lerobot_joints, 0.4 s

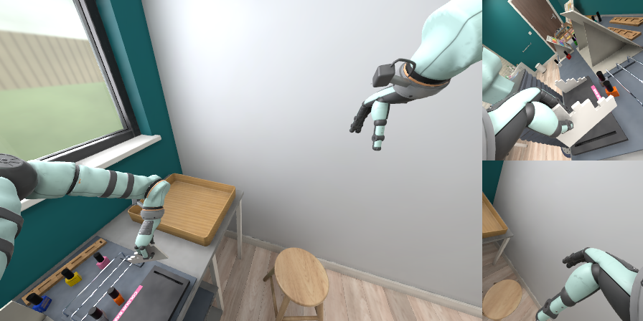R joints 118 73 -75 99 -120 103 -159, 495 -200 558, 0 0 -100, 100 0 0, 81, tips 13 -10 103, 18 89 104, 3 90 105. L joints 96 70 -122 94 -82 98 2, 365 357 185, -1 4 -100, 99 15 0, 2, tips 12 -32 104, 20 -47 106, 3 -46 106. Torso joints 302. Base. Head 9 27. Camera 121 15 695, 85 14 -51, 16 -99 -1
{"right_j1.pos": 118.1, "right_j2.pos": 72.8, "right_j3.pos": -75.3, "right_j4.pos": 99.1, "right_j5.pos": -120.2, "right_j6.pos": 103.0, "right_j7.pos": -158.5, "right_grip.pos": 100, "right_thumb_x.pos": 12.6, "right_thumb_y.pos": -10.4, "right_thumb_z.pos": 103.3, "right_index_x.pos": 17.8, "right_index_y.pos": 89.0, "right_index_z.pos": 104.3, "right_middle_x.pos": 3.4, "right_middle_y.pos": 89.6, "right_middle_z.pos": 105.3, "left_j1.pos": 96.4, "left_j2.pos": 70.4, "left_j3.pos": -121.7, "left_j4.pos": 94.1, "left_j5.pos": -81.7, "left_j6.pos": 97.9, "left_j7.pos": 2.3, "left_grip.pos": 2, "left_thumb_x.pos": 12.2, "left_thumb_y.pos": -31.9, "left_thumb_z.pos": 104.0, "left_index_x.pos": 20.2, "left_index_y.pos": -46.7, "left_index_z.pos": 105.8, "left_middle_x.pos": 2.8, "left_middle_y.pos": -45.5, "left_middle_z.pos": 105.6, "t1.pos": 302.0, "forward.pos": 0.0, "left.pos": 0.0, "turn_left.pos": 0.0, "pan.pos": 9.3, "tilt.pos": 26.6}

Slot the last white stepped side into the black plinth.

{"right_j1.pos": 118.1, "right_j2.pos": 72.8, "right_j3.pos": -75.3, "right_j4.pos": 99.2, "right_j5.pos": -120.2, "right_j6.pos": 103.0, "right_j7.pos": -158.5, "right_grip.pos": 100, "right_thumb_x.pos": 12.6, "right_thumb_y.pos": -10.3, "right_thumb_z.pos": 103.3, "right_index_x.pos": 17.8, "right_index_y.pos": 89.0, "right_index_z.pos": 104.3, "right_middle_x.pos": 3.4, "right_middle_y.pos": 89.6, "right_middle_z.pos": 105.3, "left_j1.pos": 96.0, "left_j2.pos": 60.3, "left_j3.pos": -121.6, "left_j4.pos": 100.1, "left_j5.pos": -88.7, "left_j6.pos": 93.9, "left_j7.pos": 6.7, "left_grip.pos": 1, "left_thumb_x.pos": 13.5, "left_thumb_y.pos": -42.1, "left_thumb_z.pos": 100.6, "left_index_x.pos": 19.3, "left_index_y.pos": -42.6, "left_index_z.pos": 104.5, "left_middle_x.pos": 3.2, "left_middle_y.pos": -41.5, "left_middle_z.pos": 103.7, "t1.pos": 302.0, "forward.pos": 0.1, "left.pos": 0.0, "turn_left.pos": 0.0, "pan.pos": 9.3, "tilt.pos": 26.6}
